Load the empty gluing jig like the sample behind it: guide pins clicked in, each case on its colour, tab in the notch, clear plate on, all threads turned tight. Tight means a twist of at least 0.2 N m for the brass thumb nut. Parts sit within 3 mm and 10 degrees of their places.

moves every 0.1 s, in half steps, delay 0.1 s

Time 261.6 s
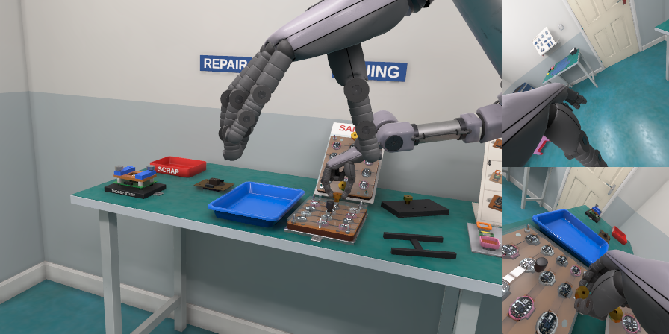C515 R563589536501600499408501539020t515529625i522564626m505564626r489540566l473538560e663524505 L512517343500600500600500494096t515512623i526395624m505394625r484394622l460398603e594522351

Rt504537482i498479492m500481490r500500497
Rt505540479i498477491m500479489l500500497
Ri498477491m500478489r500500497
Rt505539480r500500497l500500498
Rl500500498
Rr500500497l500500498
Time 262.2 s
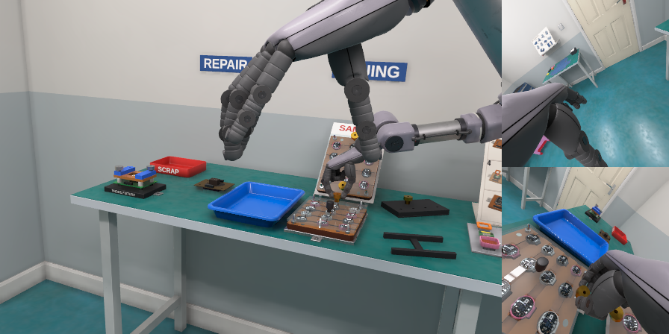C515 R563589535501600499408501539016t515532624i522562625m505563625r489540562l473538556e663524505 L512517343500600500600500494096t515512623i526395624m505394625r484394622l460398603e594522351

hold
Rr500501497l500501498
R502500501500502500500
R502500501500516500500
R500500500500532500500r500501498l500501498
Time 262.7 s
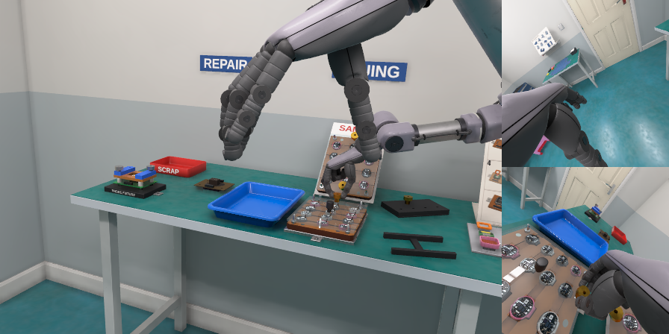C515 R563589535500600499408501540016t515531624i522562625m505562625r488541557l473539553e663524505 L512517343500600500600500494096t515512623i526395624m505394625r484394622l460398603e594522351

R500502500501540498500
R502500501501542498500
R502500501501542498500
R502502504500540500500
R502500504500540500500t512539480i498480491m500477488r500501500l500501499
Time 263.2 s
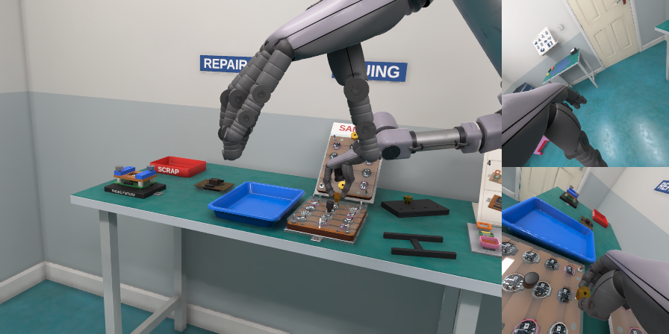C515 R563589535500600499431501572015t508532623i522560625m505563626r488542556l472539551e659530497 L512516343500600500600500494096t515512623i526395624m505394625r484394622l460398603e594522351

R504500505501540498500
R505500503499528497500t515540479
hold
R507500504501502498500t518540479m500476487
hold
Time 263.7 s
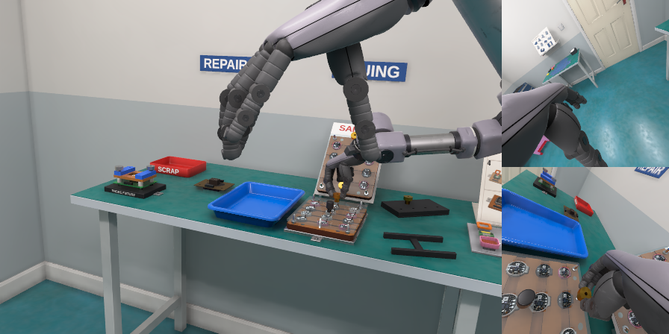C515 R562589535500600499445501583014t506532623i522559624m505563626r488543556l472540550e655532493 L512516343500600500600500494096t515512623i526395624m505394625r484394622l460398603e594522351

Rt519540479
R503500502500500500500
Rt520541478
hold
hold
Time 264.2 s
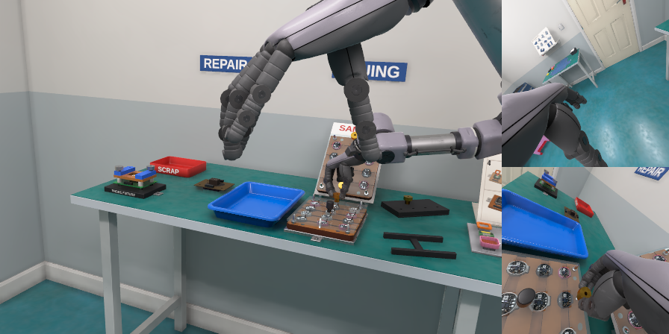C515 R562589535499600500444500583015t510531624i522559625m505563626r488543556l472540550e656532493 L512516343500600500600500494096t515512623i526395624m505394625r484394622l460398603e594522351

R502500501500500500500
hold
hold
hold
Rt516541479i498482493m500477488
R503500502499506497500t508521493i499491497m500489495
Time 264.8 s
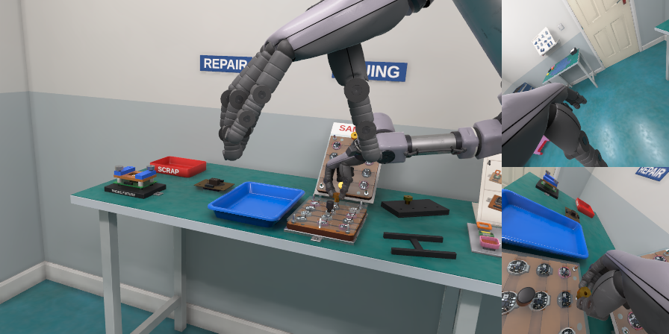C515 R562589535500600500443500582016t512531624i522560625m505563626r488543556l472540550e656532493 L512517343500600500600500494096t515512623i526395624m505394625r484394622l460398603e594522351

R505500503t499500500i500499500m500499500
Rt499499500i500500499m500501500
Ri500501500
Rt501500500
R505498503t501499500i500501500m500501500
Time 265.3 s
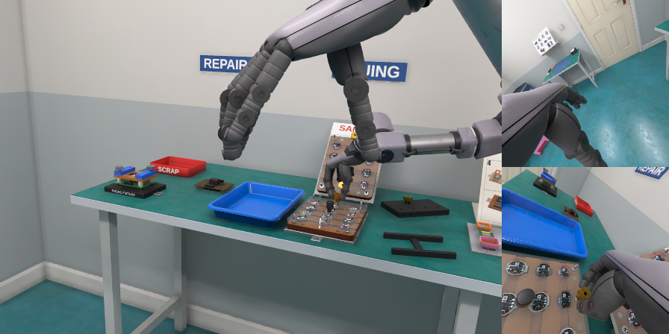C515 R563589535500600499445501583021t511528624i522563625m505565626r488543556l472540550e655532493 L512516343500600500600500494096t515512623i526395624m505394625r484394622l460398603e594522351

R503484502t501495499i500504499m500504499r500500501l500500501
R504468500500502500500t502497499i500502499m500502499r500499503l500499503
R512466503500508500500t502496500i501505500m500504500r500499505l500499504
R529472506500514500500t502495500i501507500m500506500r500498506l500499504
R557484514500522500500t501496501i501506501r500498506l500499504
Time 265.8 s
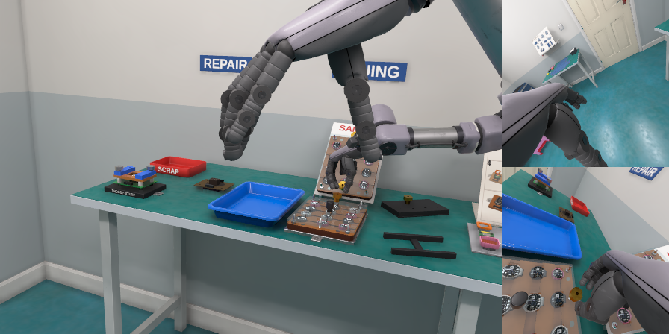C515 R566583536500600500449501586031t514523624i522569625m505570625r488542561l473539554e659530497 L512517343500600500600500494096t515512623i526395624m505394625r484394622l460398603e594522351

R583494521500528500500t501497501m500503500l500499504
R597500525500532500500r500499503l500499504
R599500526500532500500t501500500r500500502
R599500526500532500500
R599500526500530500500
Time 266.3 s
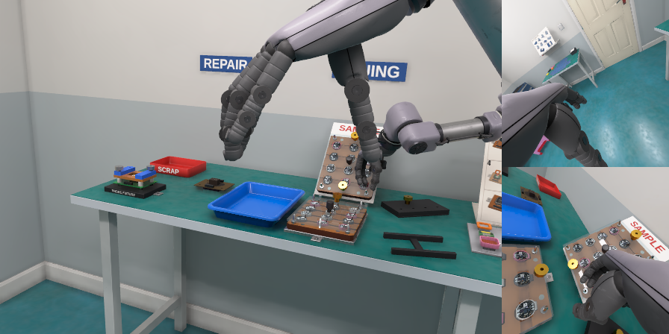C515 R587582542500600500472500596037t515521625i523573626m505573625r489540565l473538559e674522505 L512517343500600500600500494096t515512623i526395624m505394625r484394622l460398603e594522350

R602500526499532497500
R601500528499532497500
R591504524500532500500
R579508521500528500500
R555516513500518500500
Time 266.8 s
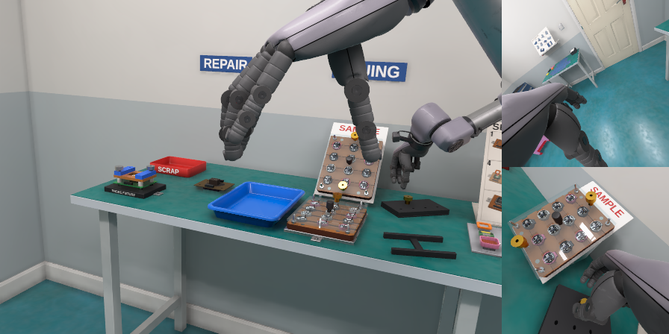C515 R613582548500600500500500600037t515521624i523573626m505573625r489540566l473538559e687502519 L512517343500600500600500494096t515512623i526395624m505394625r484394622l460398603e594522350

R528520508
R511516502
hold
hold
hold
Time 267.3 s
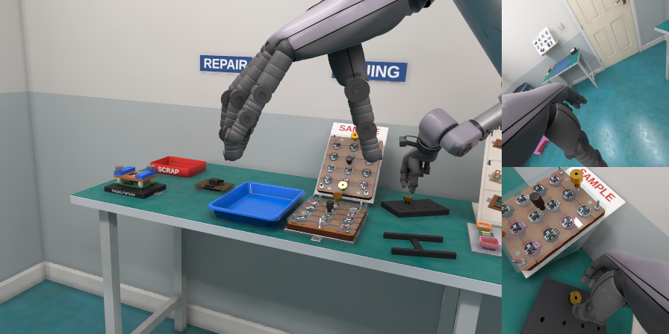C515 R618586550500600500505500600037t515521624i523573626m505573625r489540566l473538559e690499520 L512517343500600500600500494096t515512623i526395624m505394625r484394622l460398603e594522351

R500500500
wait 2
R498516499500502500500
R499532497
R499540494
R499532497t500502500i500497500m500498500
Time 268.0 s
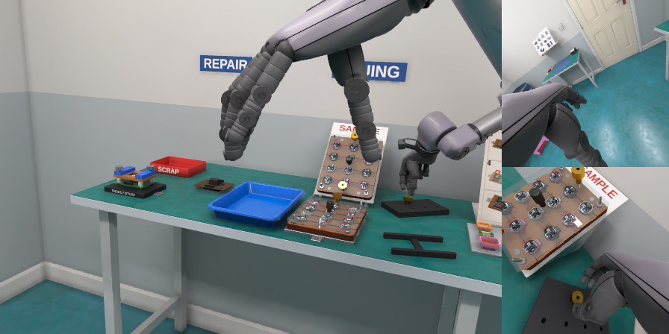C515 R618589550500600500506500600037t515521624i523573626m505573625r489540566l473538559e690504516 L512517343500600500600500494096t515512623i526395624m505394625r484394622l460398603e594522351

R500520500t500505500i499494500m500495500
R500508500m500495500
Rt500504500i499494500m500495500
Rt500504500i499494500m500495500
Rt500504500i499494500m500495500
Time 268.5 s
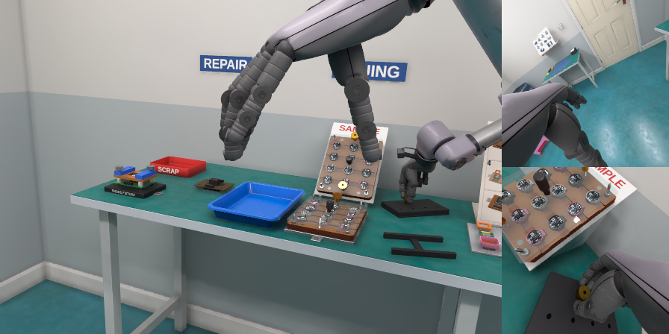C515 R618593549500600500506500600027t515525624i522566626m505568625r489540566l473538559e690510511 L512517343500600500600500494096t515512623i526395624m505394625r484394622l460398603e594522351

Rt500504500i499493500m500495500
Rt500499500i500498499m500495500
Rt500502500i500497499m500499500
Rt501509498i500495498m500498499r500500499l500500499
Rt501517496i499492498m500496498r500500497l500500497
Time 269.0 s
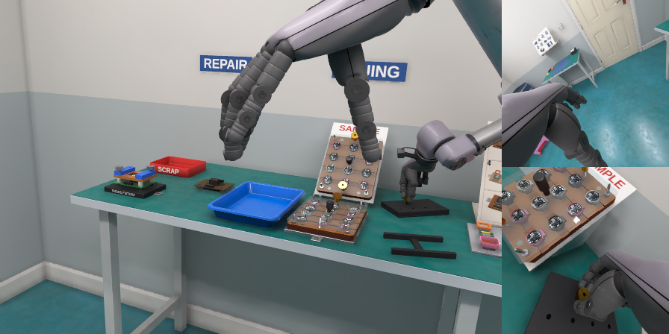C515 R618593549500600500506500600021t515526625i522561626m505562626r489540566l473538559e690510511 L512517343500600500600500494096t515512623i526395624m505394625r484394622l460398603e594522351

Rt502520494i499490497m500493497
Ri499489497r500500497
Ri499488496m500491496r500500497l500500498
Rl500500498
R498500499r500500497l500500498
